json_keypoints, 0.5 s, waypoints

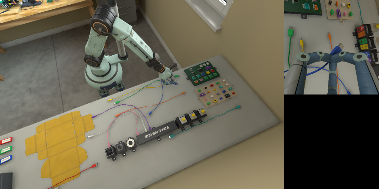R 330 460 151, 38 48 -79, 81 -58 3, 0, tips 0 -8 134, 6 3 131, -7 7 134. Base. Camera 742 89 1019, -42 13 -90, 38 92 -4
{"arm": {"points": [284.6, 401.7, 245.3, 322.1, 465.7, 150.4, 338.3, 454.0, 151.1], "thumb": [0.0, -7.9, 133.6], "index": [5.5, 3.5, 131.1], "middle": [-6.7, 6.9, 134.4]}, "base": [0.0, 0.0, 0.000]}

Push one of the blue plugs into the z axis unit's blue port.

{"arm": {"points": [350.1, 405.3, 183.6, 403.9, 443.1, 81.9, 422.8, 417.0, 87.4], "thumb": [0.0, 10.0, 118.2], "index": [-13.0, -7.6, 112.6], "middle": [15.3, -8.7, 109.9]}}
